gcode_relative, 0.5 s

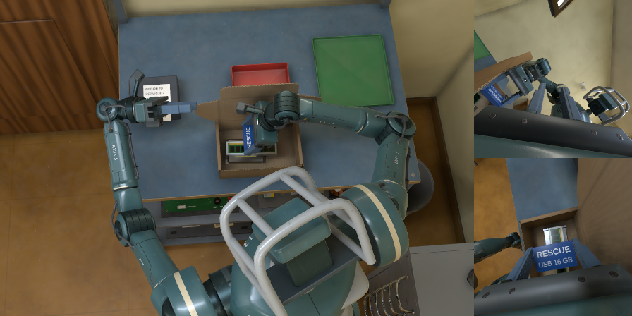R 428 -102 981, 15 39 -91, 93 -38 -1, 73. L 503 25 1154, -48 -84 25, -37 46 81, 30. Base. Camera -75 190 2466, 29 -15 -94, -44 -90 1

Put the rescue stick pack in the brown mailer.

T1 G91 G1 X2.5 Y4.3 Z-5.2 A0.3 B0.0 C0.1 S69.1
T2 G91 G1 X0.2 Y-1.6 Z-0.1 A0.6 B-1.1 C-0.1 S29.7
